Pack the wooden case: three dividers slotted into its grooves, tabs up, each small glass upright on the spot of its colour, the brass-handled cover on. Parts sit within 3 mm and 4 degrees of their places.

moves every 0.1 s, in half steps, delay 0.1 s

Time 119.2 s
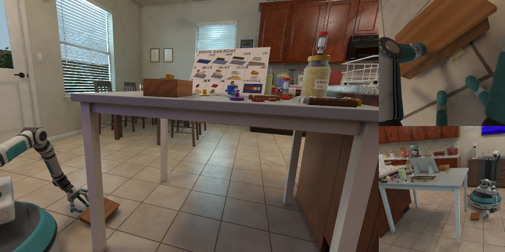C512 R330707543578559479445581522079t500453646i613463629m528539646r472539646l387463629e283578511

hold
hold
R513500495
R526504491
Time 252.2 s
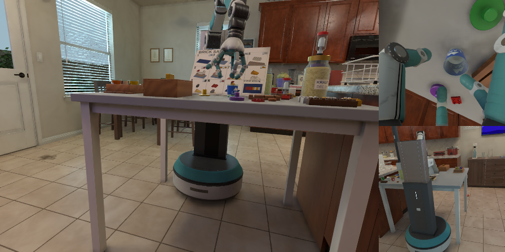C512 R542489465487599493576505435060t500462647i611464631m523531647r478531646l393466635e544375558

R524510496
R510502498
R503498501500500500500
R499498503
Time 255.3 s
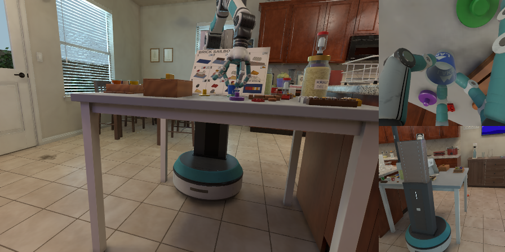C512 R547497463488599493575505434041t500473647i604466637m516523646r482525647l400467640e547381555

R440422528499502498500l499500500
R414422539i495502503
R401432544500502500500i495502503
R394442547i495501503l501500500
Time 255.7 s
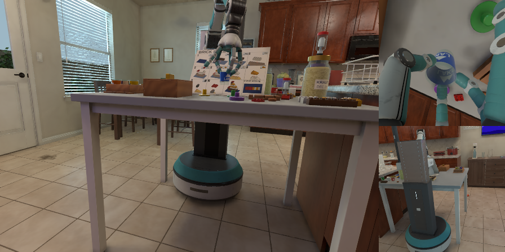C512 R535482469489599492575504434041t500473647i598468641m516523646r482525647l401468640e541368562

R390448548500504500500i496501502r505492496l502501501
R388454549l503501502
R387458547l505501503
R385464546501502502500i498501501
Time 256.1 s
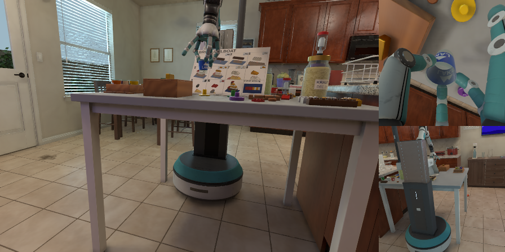C512 R509470480489599492573503432041t500473647i592470644m516523646r482525647l403468641e529356573

R381470543i498501501l502501501
R379480535500502500500
R377492530i498500501l501501500
R375504526501502502500
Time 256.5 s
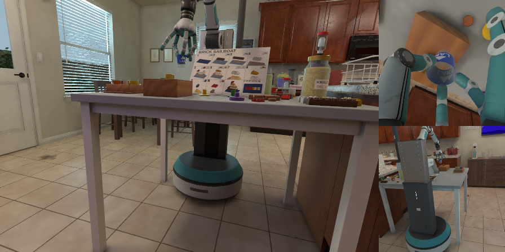C512 R486465487488599492572503431041t500473647i591471645m516523646r482525646l406470643e521354577

R375516524i499500500l503501501
R376524521l504501502
R377530519
R379532518500498500500
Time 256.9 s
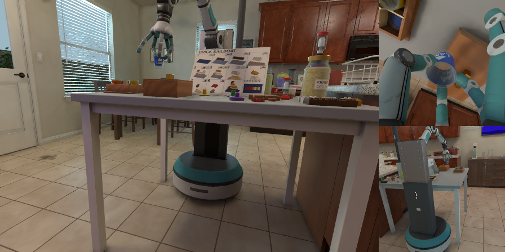C512 R459469492488599493572504431041t500473647i589471645m516523646r482525646l409471644e509360576

R381532517
R391528516
R405524513
R433516509
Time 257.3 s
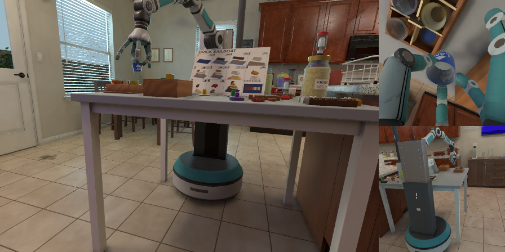C512 R430477495489599493573504431041t500473647i589471645m516523646r482525646l411471645e493375574

R462510505
R484502504
R497498503
hold
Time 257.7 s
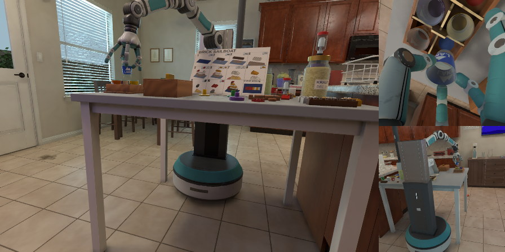C512 R422479496489599493573504431041t500473647i589471645m516523646r482525646l411471645e490379574

hold
hold
hold
R504498501
hold
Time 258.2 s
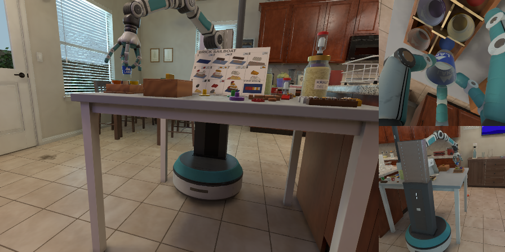C512 R422479496488599493573504431041t500473647i589471645m516523646r482525646l411471645e490379574

hold
R503496501
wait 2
R499512503
R495530504500498500500
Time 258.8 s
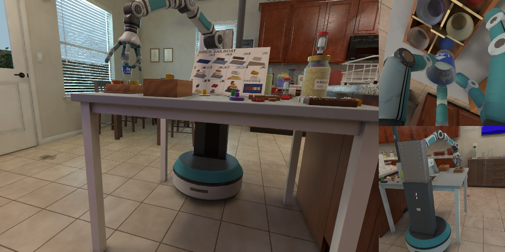C512 R423479496488599493573504431041t500473647i589471645m516523646r482525646l411471645e490379574

R497550503m495495497r506493496
R499558503
R501554504
R501542502t500506498m496496498r504494498
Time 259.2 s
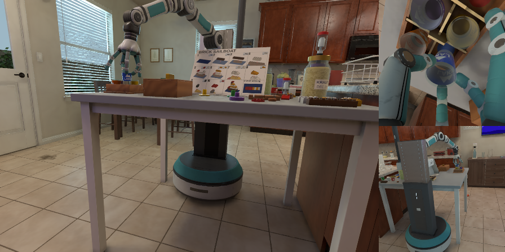C512 R422490496489599493573504432041t500473647i589471645m516523646r482525646l411471645e488386572

R501528502t500502499m499498499r502498499
R501518502t500499500m501500500r499500500
R501506502m501501500r500501500
Rt500499500r500501500
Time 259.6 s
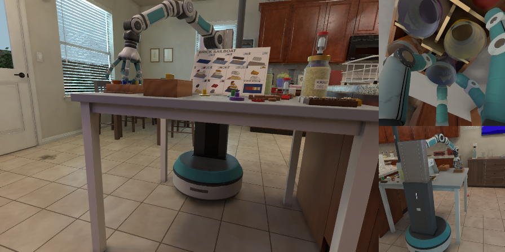C512 R422496496488599493573504432043t500472647i589471645m517523646r482526646l411471645e487388571

Rm500501500r500501500
Rt500497500m501503500r498502500
Rt500497500m502503500r498503500
Rt500496500i503499499r498502500l497499499
R501494502i512496493l487496492
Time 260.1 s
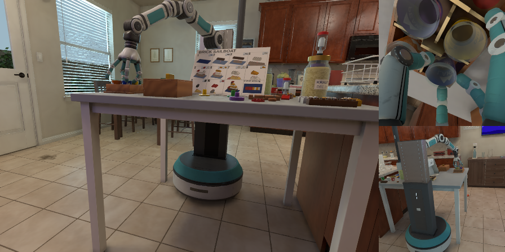C512 R422497496488599493573504432050t500469647i589471645m518526646r480529647l411471645e487388571

R501484502i516495491r500499500l483494489
R505470502t500498500i517495488m501501500r500499500l484495489
R517454507501494502500t500495500i512496491m503504500r498502500l488496491
R536444512503486501500l492498494
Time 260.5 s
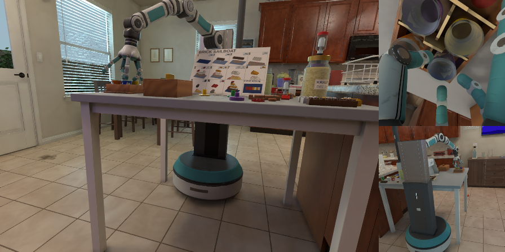C512 R422492497488599493573504432053t500466647i607465635m519528646r479528647l394466635e488386572

R568438522503476501500i506498495r499502500l495498496
R594440532505466502500i504499496m501501500
R609444537505460502500i504499496
R614450538505458502500
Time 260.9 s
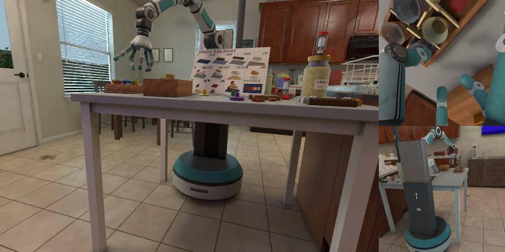C512 R438480502488599493586507449060t500462647i611464631m522531646r478531647l388463630e496368576

R614454540504458501500l499500499
R613454542506460500500
R612454545506460500500
R612454545504460501500l498499498
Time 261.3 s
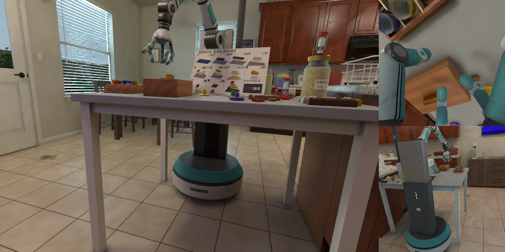C512 R463470510488599493597510478060t500462647i613463629m522531646r478531647l389464631e510350586

R612452545504460501500
R613452542504460501500
R612450538504460501500l499500499
R611446537504460501500
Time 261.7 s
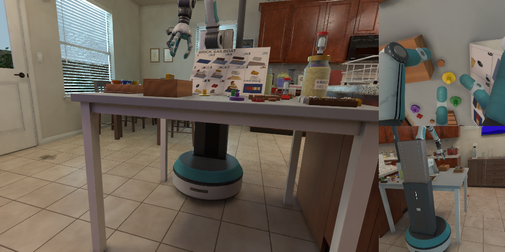C512 R491458520489599492599512512060t500462647i613463629m522531646r478531647l387463629e528336602

R610442533504460501500
R609440526504458501500
R610438522504458501500
R611438519504458501500
